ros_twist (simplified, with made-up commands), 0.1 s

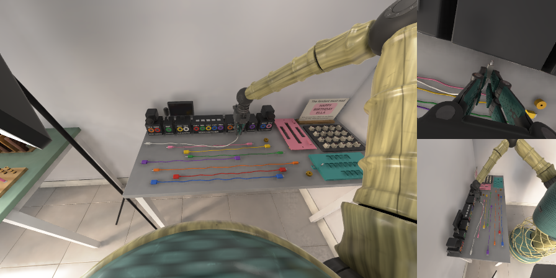R 780 -218 62, 2 0 -100, 2 -100 0, 11. Base. Camera 132 -4 645, 71 -3 -71, -5 -100 0

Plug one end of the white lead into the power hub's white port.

twist: {linear: {x: 0.029, y: 0.003, z: 0.007}, angular: {x: 0.00, y: 0.00, z: 0.00}}
gripper: {position: 0.000}
cmd_vel: {linear: {x: 0.000, y: 0.000}, angular: {z: 0.00}}
